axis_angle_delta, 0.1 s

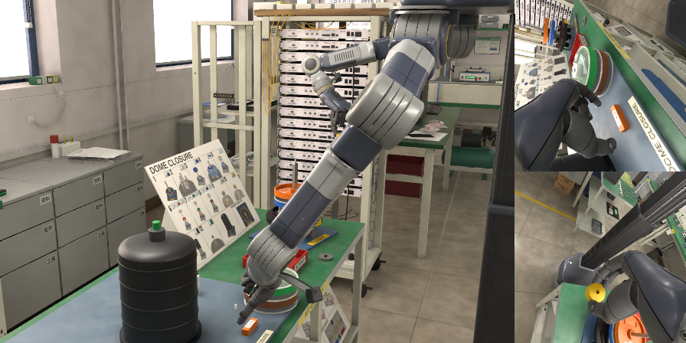R 410 -363 287, 0 0 -100, -95 32 0, 24, tips 15 25 124, 23 64 125, 6 64 126, -10 43 56, -22 42 51. L 347 421 56, 49 3 -87, -6 100 0, 39, tips 15 -10 124, 15 -84 125, 6 -43 74, -10 -40 66, -21 -39 59. Base. Camera -111 1341 611, 42 -87 -25, -90 -44 0

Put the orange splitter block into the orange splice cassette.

right position: 0.0 0.0 0.0; rotation: 1.00 -0.04 0.01 0.1; gripper: 0.9; thumb: 0.1 1.7 -0.4; index: -0.1 -1.0 -0.3; middle: 0.0 -0.7 -0.3; ring: 0.0 0.0 0.0; little: 0.0 0.0 0.0
left position: 0.1 -0.2 -1.7; rotation: 0.30 -0.59 -0.75 0.7; gripper: 3.9; thumb: 0.0 0.0 0.0; index: 0.0 0.0 0.0; middle: 0.0 0.0 0.0; ring: 0.0 0.0 0.0; little: 0.0 0.0 0.0
base: 0.0 0.0 0.0
